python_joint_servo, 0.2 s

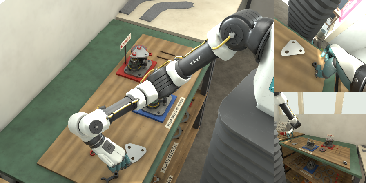R joints 12 35 81 69 -108 -104, 345 -374 80, -3 -1 -100, -29 96 0, 19, tips 17 23 107, 17 71 108, 6 43 74, -10 40 66, -21 39 59. Torso joints 440. Camera 765 103 1074, -53 -47 -70, -67 74 1
arm.servo_j([0.206, 0.608, 1.420, 1.206, -1.886, -1.822])
arm.gripper.move(0.019)
arm.move_thumb(0.017, 0.023, 0.107)
arm.move_index(0.017, 0.071, 0.108)
arm.move_middle(0.006, 0.043, 0.074)
arm.move_ring(-0.010, 0.040, 0.066)
arm.move_little(-0.021, 0.039, 0.059)
torso.move(0.440)

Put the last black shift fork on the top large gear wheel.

arm.servo_j([0.249, 0.559, 1.341, 1.126, -1.911, -1.961])
arm.move_little(-0.021, 0.040, 0.059)
